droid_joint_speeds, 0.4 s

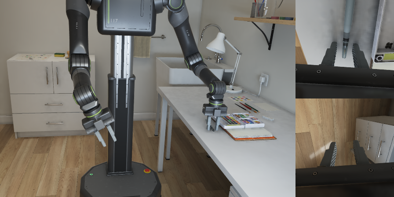R joints 27 1 58 27 -84 -2, 538 -109 73, -4 42 -91, -8 90 42, 34. L joints -9 27 85 27 -77 -11, 325 423 15, 0 0 -100, 12 99 0, 32. Torso joints 857. Camera 1510 -163 562, -93 19 -31, 19 98 5

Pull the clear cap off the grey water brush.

[0.00, 0.00, -0.01, 0.00, 0.00, 0.00, 0.69, -0.31, 0.08, 0.20, 0.07, 0.11, -0.01, 0.71, 0.000]
